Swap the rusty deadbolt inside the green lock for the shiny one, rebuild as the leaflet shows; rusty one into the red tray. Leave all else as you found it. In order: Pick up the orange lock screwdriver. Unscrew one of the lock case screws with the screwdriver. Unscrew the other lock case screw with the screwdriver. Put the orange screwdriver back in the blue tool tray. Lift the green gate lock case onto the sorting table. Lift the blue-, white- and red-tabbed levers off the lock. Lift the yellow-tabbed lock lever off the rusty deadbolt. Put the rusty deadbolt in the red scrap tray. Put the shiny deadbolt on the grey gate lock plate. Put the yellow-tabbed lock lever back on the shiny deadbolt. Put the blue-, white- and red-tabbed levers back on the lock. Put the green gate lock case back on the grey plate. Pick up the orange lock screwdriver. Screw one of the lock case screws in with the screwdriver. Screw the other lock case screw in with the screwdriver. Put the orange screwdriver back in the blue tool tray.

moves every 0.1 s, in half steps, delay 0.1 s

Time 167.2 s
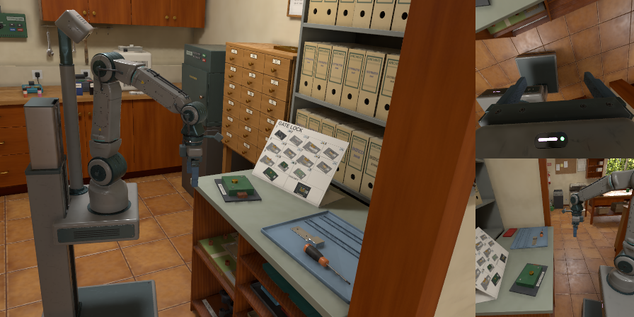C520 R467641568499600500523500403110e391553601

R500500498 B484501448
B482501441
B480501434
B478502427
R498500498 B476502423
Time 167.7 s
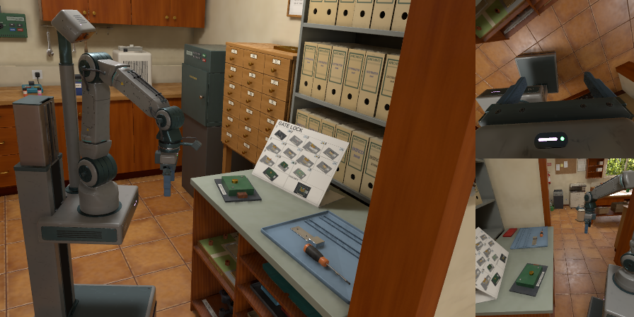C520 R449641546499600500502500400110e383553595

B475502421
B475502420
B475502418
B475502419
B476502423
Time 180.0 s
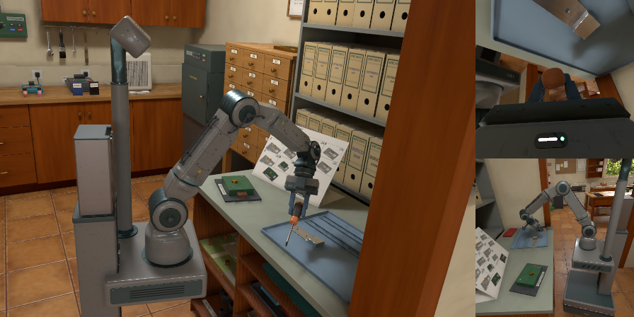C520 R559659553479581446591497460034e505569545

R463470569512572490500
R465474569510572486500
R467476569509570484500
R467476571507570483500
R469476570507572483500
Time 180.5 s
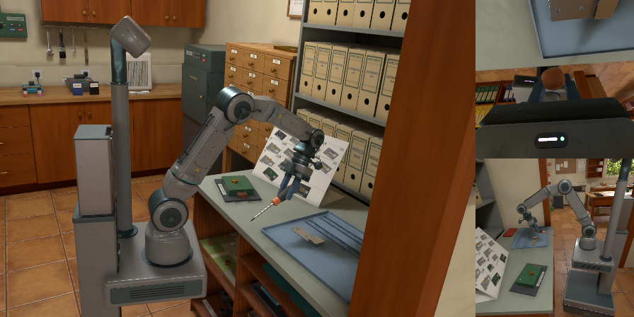C520 R549652571463590475549496413034e501567545

R471476570507570483500
R471476568507570483500
R471476568505570483500
R473478566501570484500
R475482565495570485500
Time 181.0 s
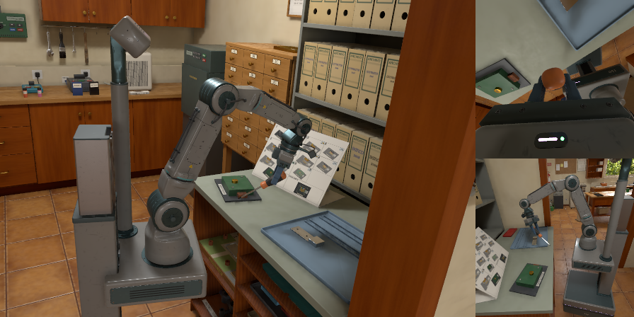C520 R541646589472596502485497401034e489561544

R474486563492570487500
R472488562490570488500
R472488560487570486500
R474486559487568486500
R474486559488568488500
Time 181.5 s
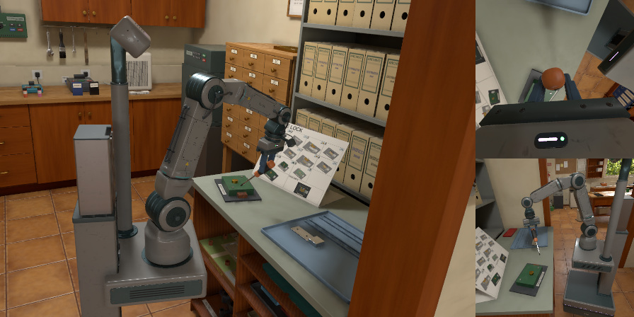C520 R534642606488599506428496430034e479558546

R477488553490562488500
R479490544492554489500
R485492531495540493500
R491496520497524496500
R495498509498510498500
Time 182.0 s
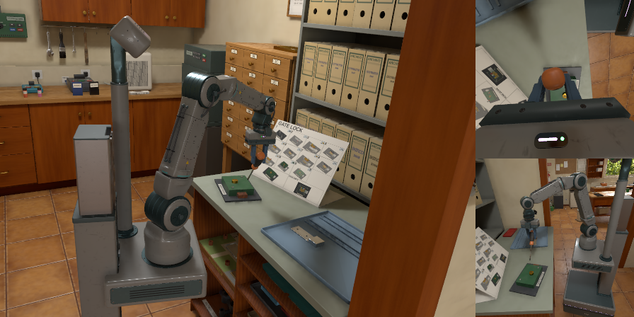C520 R529640618500600501404500471034e476558551

hold
R500500500500502500500
hold
hold
R505508491
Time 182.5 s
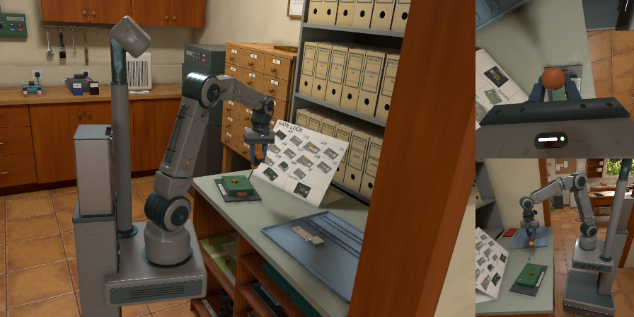C520 R529640618500600500403500474034e476559552

R511522484
R516538477
R518550477
R510550486
R503540504
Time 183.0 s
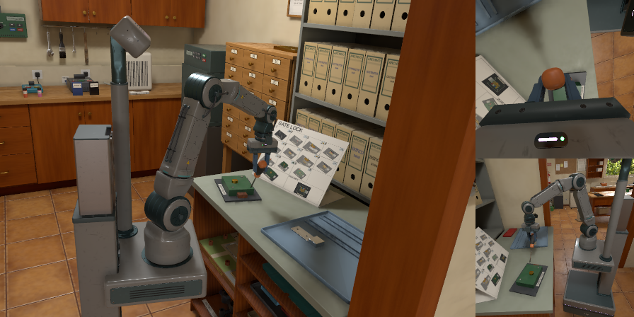C520 R532649614500600500403500474034e477559552

R493514528
R487490545
R484474558
R481472566
R482474570
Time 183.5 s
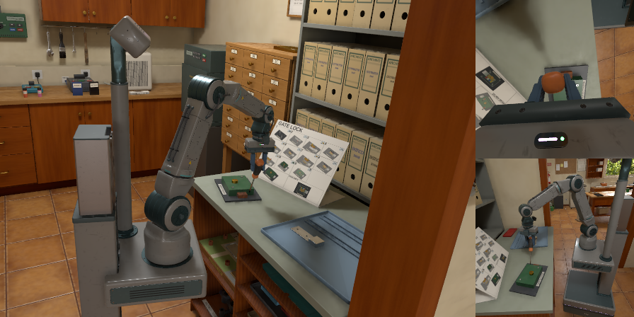C520 R530649624500600500403500474034e480561557

R482480570
R484490558
R488496539
R495498519
R499498506
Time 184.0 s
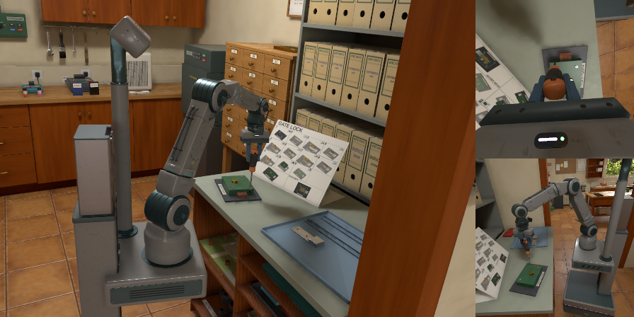C520 R526646638500600499403500474032e481565565

hold
hold
R500498500502500500490
hold
hold
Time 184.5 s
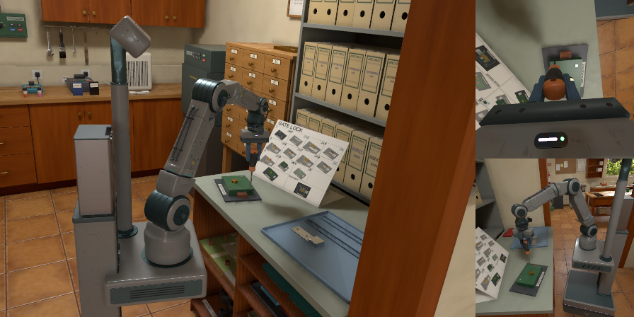C520 R526646638500600500403500474032e481565566

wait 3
R500488500
R500474498
R496462499502502502500
R490462500500506502500
R473476507500518500500
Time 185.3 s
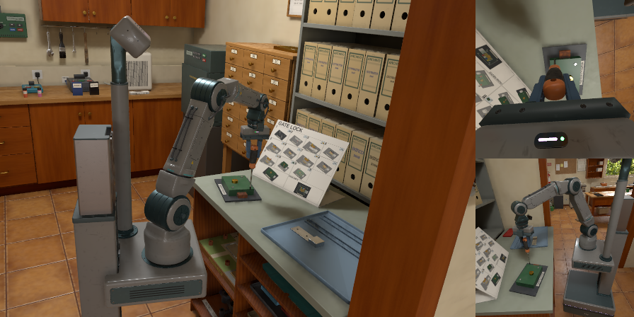C520 R525641638500600501403500475032e481564564

R456492514500530500500
R444500518500538500500
R445502520498538500500
R456502516498528500500e490500502
R473502509500518500500
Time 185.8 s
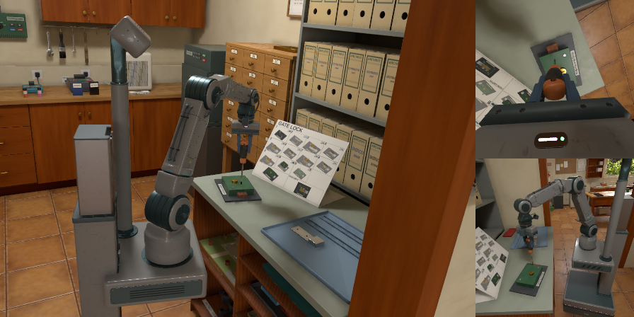C520 R514638642500600500400500501032e475563565

R490500502
hold
hold
hold
R490500490
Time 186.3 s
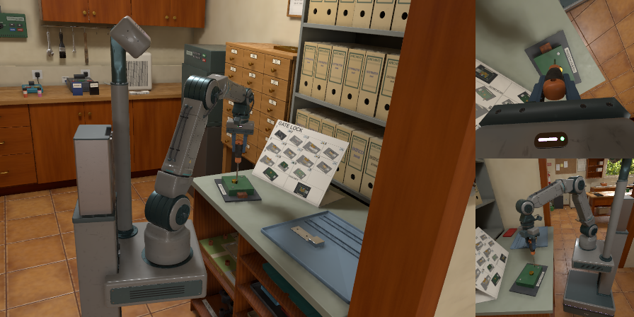C520 R511638643500600500400500509032e475563564

R481502481500502500500
R481504481
R488508488
R495512495
R497512496
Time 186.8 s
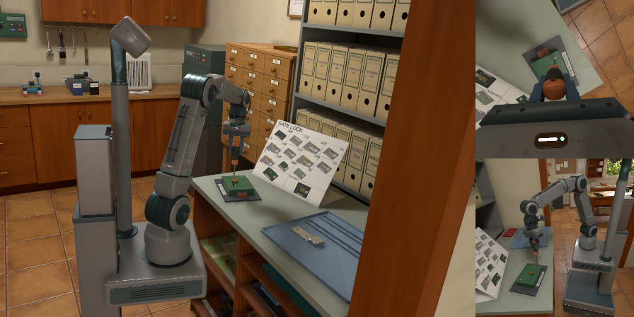C520 R507640640500600500400500510032e473561561

R500508498
hold
hold
R502504500500452500500
R502506500500404500500
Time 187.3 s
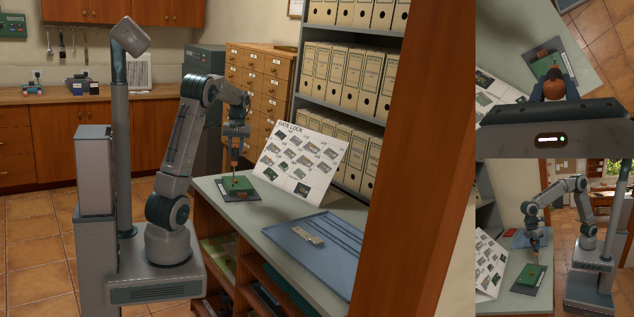C520 R507641639500600500400500506032e473561561

R502506500500384500500
R502504500500382498500
R500504500500382498500
R502504500498382500500
R502504500498382500500
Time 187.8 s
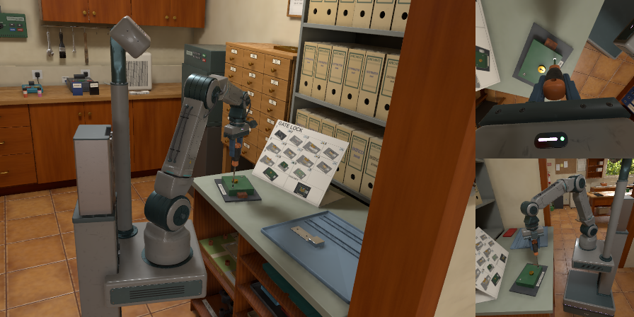C520 R507641639500600501445501417032e475561560

R502504500498382500500
R500504498500382498500
R500504498500382498500
R502504500498382498500
R502504500498382498500
